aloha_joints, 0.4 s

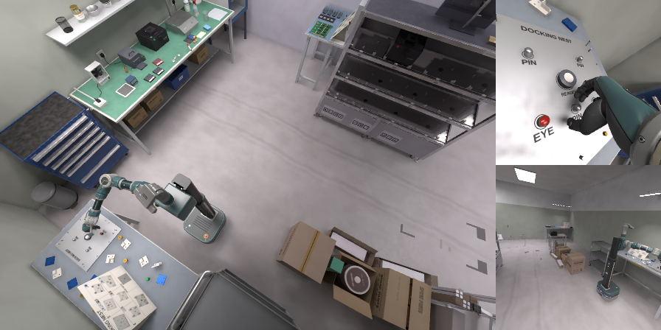R joints 89 78 -114 84 52 -46 73, 524 -559 878, 0 -1 -100, 71 -71 1, 45, tips 15 15 124, 24 75 125, 7 74 125, -10 41 62, -22 40 56. Torso joints 721. Base. Camera 92 603 2585, -36 -21 -91, -51 86 1
[1.548, 1.366, -1.994, 1.458, 0.914, -0.802, 1.283, 0.47, 0.015, 0.015, 0.124, 0.024, 0.075, 0.125, 0.007, 0.074, 0.125, -0.010, 0.041, 0.062, -0.022, 0.040, 0.056, 0.721, 0.000, 0.000, 0.000]

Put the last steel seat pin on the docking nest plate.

[1.545, 1.365, -1.996, 1.456, 0.913, -0.799, 1.285, 0.27, 0.015, 0.020, 0.125, 0.024, 0.072, 0.125, 0.007, 0.072, 0.125, -0.010, 0.041, 0.066, -0.021, 0.039, 0.060, 0.721, 0.000, 0.000, 0.000]
